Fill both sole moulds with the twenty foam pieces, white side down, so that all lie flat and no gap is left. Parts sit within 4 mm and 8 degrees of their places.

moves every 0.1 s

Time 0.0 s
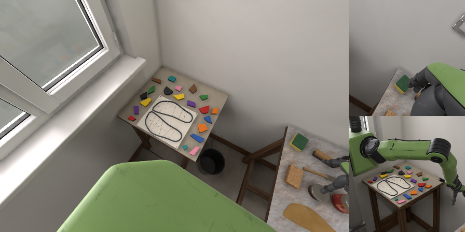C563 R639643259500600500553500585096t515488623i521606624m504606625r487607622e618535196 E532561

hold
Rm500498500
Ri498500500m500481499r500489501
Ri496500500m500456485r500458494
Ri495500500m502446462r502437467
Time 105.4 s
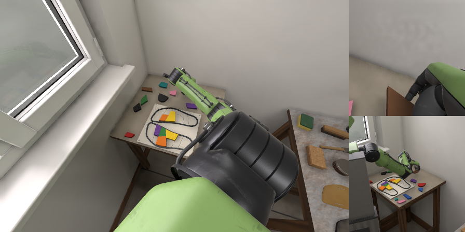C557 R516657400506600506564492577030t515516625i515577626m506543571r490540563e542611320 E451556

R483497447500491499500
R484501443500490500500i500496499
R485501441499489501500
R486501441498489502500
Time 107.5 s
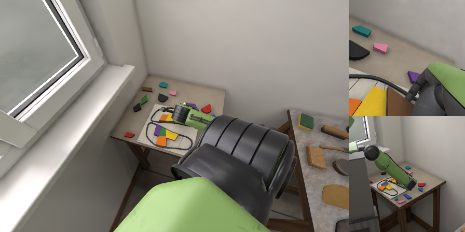C557 R505663356486599508545499589029t515516625i515576625m506543571r490540563e568615295 E451556

hold
R500502500500500501500
R500506500e501505500
R500509500500500500500e501510500
R500508500e500509501
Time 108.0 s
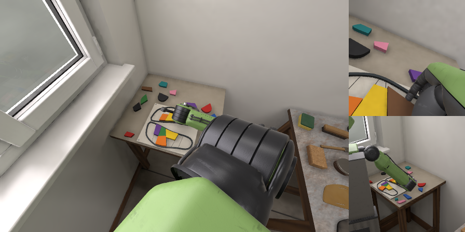C557 R505663356485599508545499589029t515516625i515576625m506543571r490540563e568615295 E451555

Re500504501
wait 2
Ri500498500
Rt500501500i500499500
Rt500499500i500501500
Rt500498500i500502500
Rt500497500i500503500
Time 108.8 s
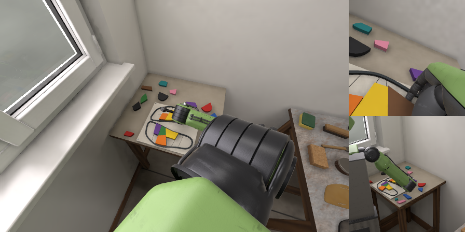C557 R505663356485599508545499589031t515514625i515578625m506543571r490540563e568615295 E451556

Rt500495500i500504500
Rt500495500i500506500m500500502r500500501
Rr500500502
Rm500500503r500500503
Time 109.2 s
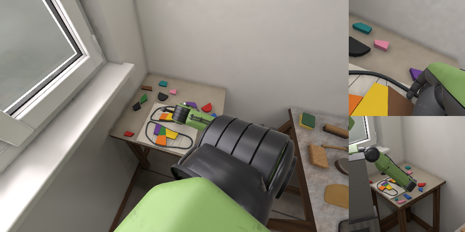C557 R505663356485599508545499589038t515510625i515583625m506543572r490540563e568615295 E451556

hold
hold
hold
R500498499
R500493499e500494500
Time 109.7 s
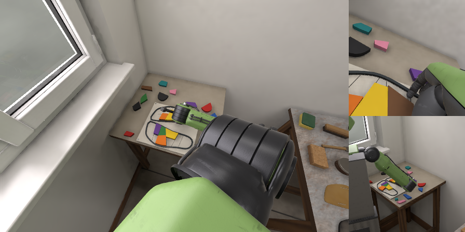C557 R505663356485599508545499589040t515509625i515584625m506543574r490540566e568615295 E451556

R500486500e500486500
R500479501e500480500
R500474500e500477501
R500472500e501476502
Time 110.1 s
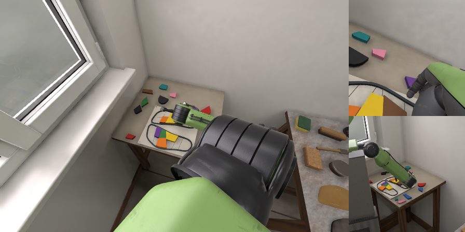C557 R505662356486599509545499589040t515509625i515584625m506543574r490540566e568616295 E451556

R500475500e501477501
R500477500e500478501
R500477500e500478501
R500477500e500478501
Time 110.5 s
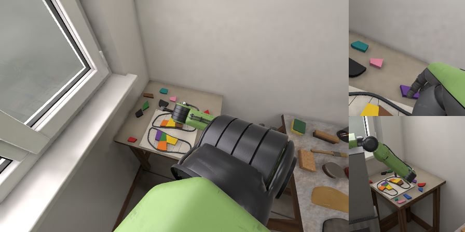C557 R505661356486599509545498589040t515509625i515584625m506543574r490540566e568616296 E451556

R501478500e500478500
R501481500e500479499
R500486500e500482498
R500493500
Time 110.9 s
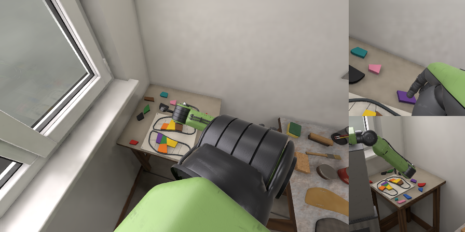C557 R505663356485599508545499589040t515509625i515584625m506543574r490540566e568616295 E451555

hold
hold
hold
hold
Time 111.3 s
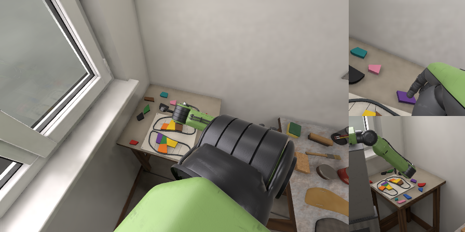C557 R505663356485599508545499589040t515509625i515584625m506543574r490540566e568615295 E451556

R501506493500492499500t500493500i500507500
R503513486499483498500t500489500i500511500
R506517481499477497500
R506518480499475498500
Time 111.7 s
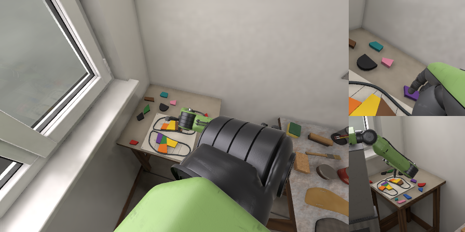C557 R507669349487599504519499598056t515498625i515595625m506543574r490540566e574611292 E451556

R504516482499478498500
R503513485499484499500
R501508491499491499500
hold
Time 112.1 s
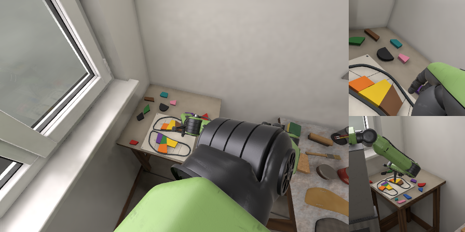C557 R508673344489599501499499600057t515498625i515595625m506543574r490540566e580607289 E451556

hold
hold
R508504495500491500500
R516508489500481500500
R521511485499476500500
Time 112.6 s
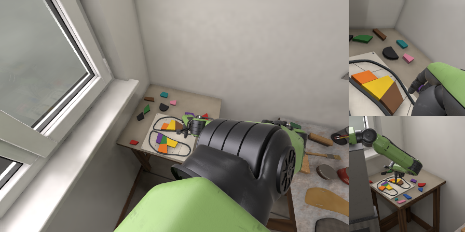C557 R512675342489599499485499599057t515498625i515595625m506543574r490540566e586600291 E451556

R522512485498473500500
R522512486497472500500
R522511486496472501500
R524510484497471501500
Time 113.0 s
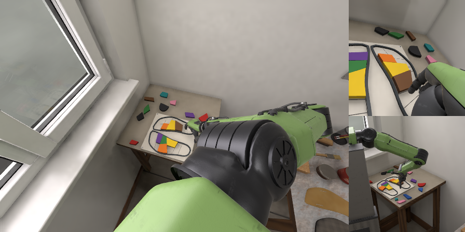C557 R520680336491599492451502587057t515498625i515595625m506543574r490540566e591584299 E451556

R527510483498471500500
R531510482499473500500
R532511481501477500500
R530514481504486497500
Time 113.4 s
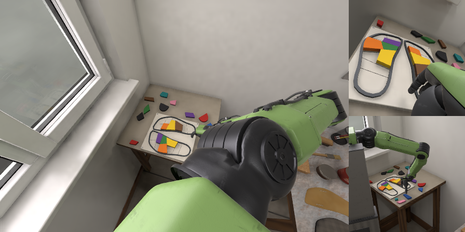C557 R535685327496599488417503556057t515498625i515595625m506543574r490540566e593576302 E451556

R526516482506494493500
R516511488505498495500
hold
hold
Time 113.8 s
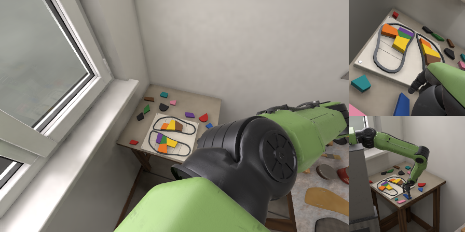C557 R542690323502600494414505551057t515498625i515595625m506543574r490540566e595579295 E451556

hold
R500507500503502501500
R500513499506503502500
R499510498
